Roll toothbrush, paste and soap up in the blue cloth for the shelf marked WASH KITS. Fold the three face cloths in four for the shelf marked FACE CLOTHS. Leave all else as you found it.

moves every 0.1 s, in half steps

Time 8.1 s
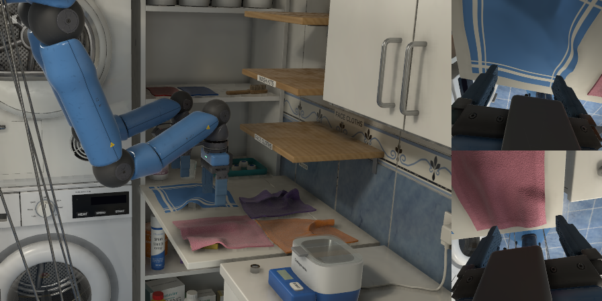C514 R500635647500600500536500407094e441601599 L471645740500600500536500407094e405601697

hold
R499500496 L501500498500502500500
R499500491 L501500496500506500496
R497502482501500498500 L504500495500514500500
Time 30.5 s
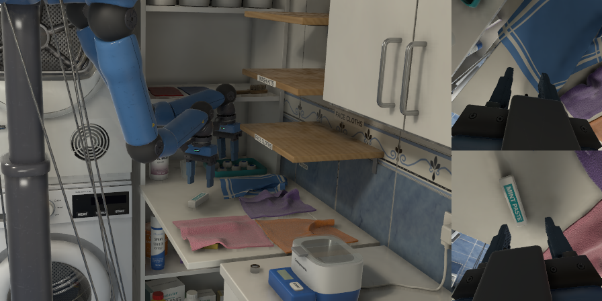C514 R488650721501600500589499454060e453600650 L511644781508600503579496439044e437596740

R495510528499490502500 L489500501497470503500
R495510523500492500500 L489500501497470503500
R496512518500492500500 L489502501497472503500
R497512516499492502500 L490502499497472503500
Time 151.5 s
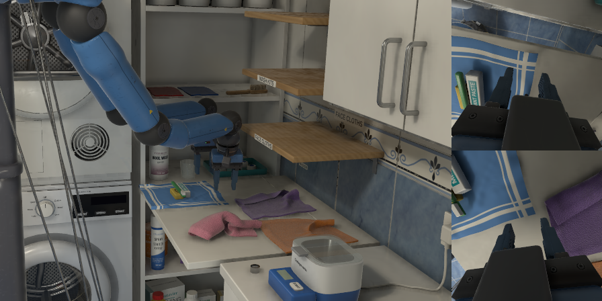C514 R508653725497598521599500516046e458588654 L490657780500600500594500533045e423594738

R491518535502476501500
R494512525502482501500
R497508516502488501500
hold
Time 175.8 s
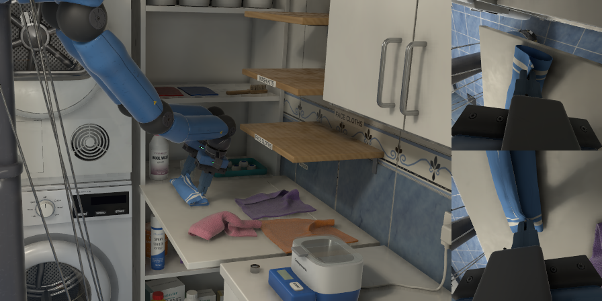C514 R489658728472596508591524533002e459583661 L472658774457589485584545530002e431588742

hold
R502502501 L502502501
R504504501 L504504501
R508506502501500498500 L508506502
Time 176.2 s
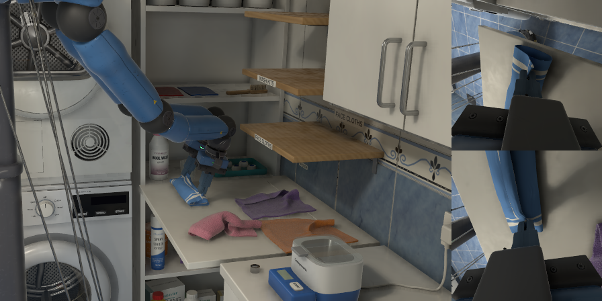C514 R489658728472596508591524533002e459582662 L472659774458589485584545530002e431587742

R509508505501500496500 L509508505
R510510503502500494500 L509508505
R508510502502500494500 L510506503498500499500
R506508502 L508506502
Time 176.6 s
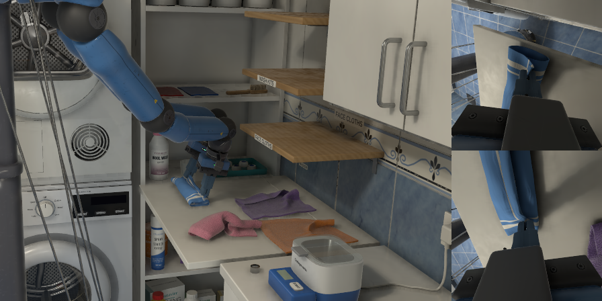C514 R491660729475596509592520533002e459582662 L475661775458589484584545530002e434584744

R504504501501500498500 L506504502
R502502501 L502502501
hold
R500500500
hold
R500500500500500500510 L500500500500500500510
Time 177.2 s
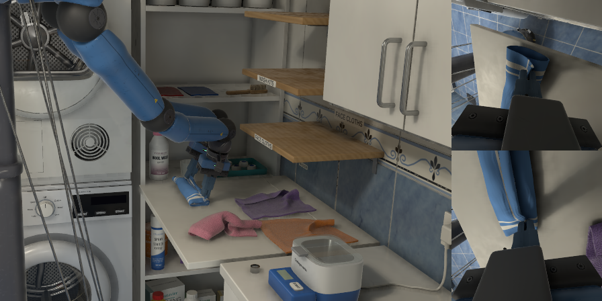C514 R492661729476597510592519533002e460581663 L475661775458589484584545530002e435583745

R502500501500500500507 L502500501500500500506
R504500501501500498518 L504498501501500498517
R508500502501500496500 L506496502502500494500
R511500506502500492514 L507496504505500491518
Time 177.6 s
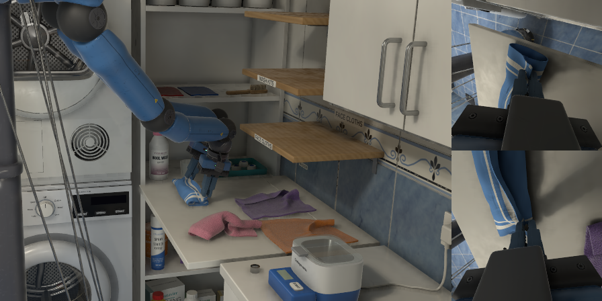C514 R493661730478597510593518533008e460581663 L476661775460590484585543530006e435584745

R517498507504500489500 L515498507506500487500
R520500509504500487515 L520498509507500483512
R525500508507500485500 L522498509508500482500
R527496508507500485500 L522498509506500481500
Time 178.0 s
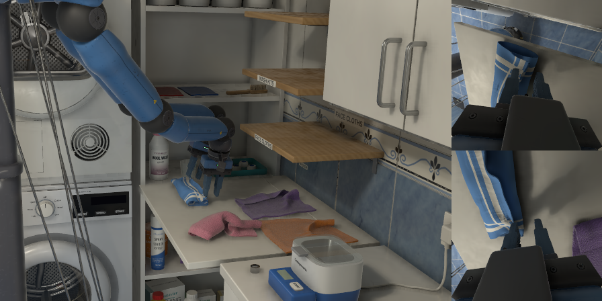C514 R497661731487598513594508534027e459583662 L480660777471595489590531532027e431588742

R525496508506500487500 L523500507506500481500
R521494507504500487503 L525498508507500483500
R513494500504500489500 L518498508507500485500
R507492498502500492500 L513494506507500485504
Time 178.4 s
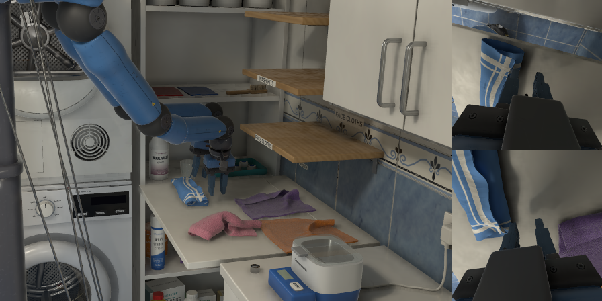C514 R502660732496599516594499534030e457585660 L485660779482598493593519533027e428590741

R504492495501500496500 L506492502504500489500
R502488494501500496504 L504492499502500492506
R502488492501500496500 L502490501502500492500
R502486492 L502486501502500492508
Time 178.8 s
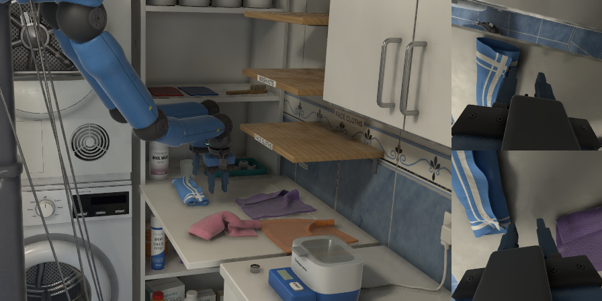C514 R502658731499598518594495534034e455587657 L486658779490599496594511533033e424593739

R504484489501500498500 L502484501502500494500
R502482486501500496504 L502482501504500495500
R502482486 L501480498504500495500
R502480486501500498500 L501478498502500494504
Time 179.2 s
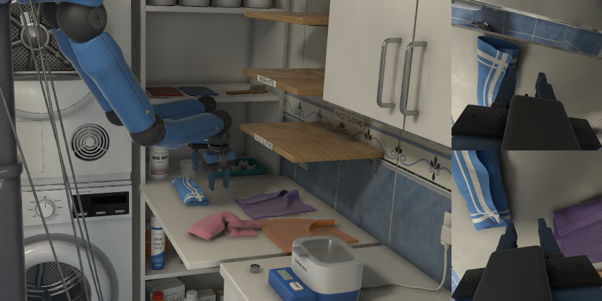C514 R503654728501598518594492534038e454590654 L487654779495600498594505533035e422595737

R502478486503500499500 L502478501502500494500
R500480485501500498500 L502480501502498494500
R501486490501500498500 L503484499
R502490494501500498503 L502488501501500498500
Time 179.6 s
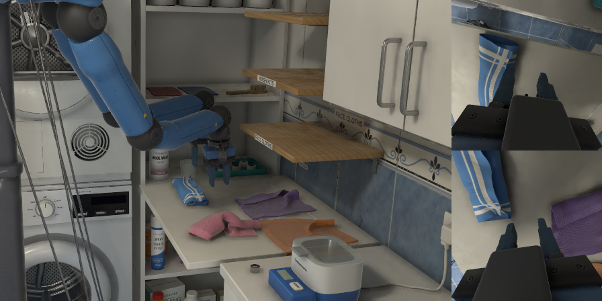C514 R503650726503598519594491534038e452592651 L487650779499600499594501534039e420596736

R499496496
L500498500
R500500500
hold
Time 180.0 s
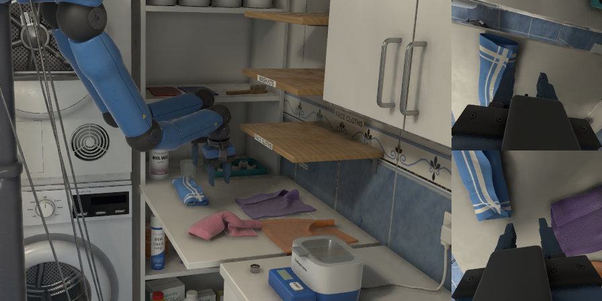C514 R503649725503598520594490534041e452593651 L487649779500600500594500534039e420596736

hold
hold
R502498492500504500500 L499500496500500500503
R505496483499510502500 L499500491500500500509
R508492469499518502500 L497500484
